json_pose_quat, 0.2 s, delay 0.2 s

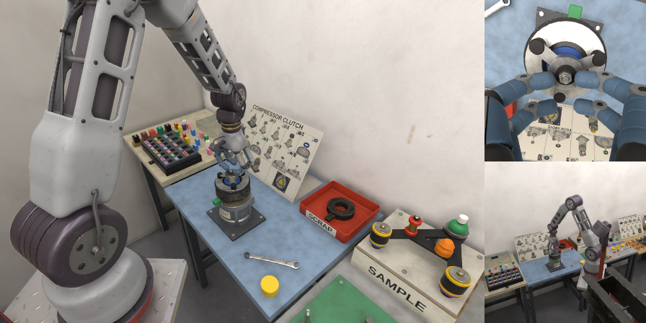R 670 -214 207, 0 0 -100, 57 82 0, 20, tips 18 -18 131, 18 18 130, -18 17 131, -18 -18 131. Base. Camera -16 -313 709, 82 9 -56, 7 -100 -6
{"arm": {"position": [0.670, -0.214, 0.207], "rotation": [0.000, 0.300, 0.954, 0.002], "gripper": 0.020, "thumb": [0.018, -0.018, 0.131], "index": [0.018, 0.018, 0.130], "middle": [-0.018, 0.017, 0.131], "ring": [-0.018, -0.018, 0.131]}, "base": [0.000, 0.000, 0.000]}

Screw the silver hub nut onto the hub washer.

{"arm": {"position": [0.673, -0.199, 0.207], "rotation": [0.002, -0.134, 0.991, 0.001], "gripper": 0.015, "thumb": [0.018, -0.015, 0.131], "index": [0.018, 0.014, 0.130], "middle": [-0.018, 0.014, 0.131], "ring": [-0.018, -0.014, 0.131]}}
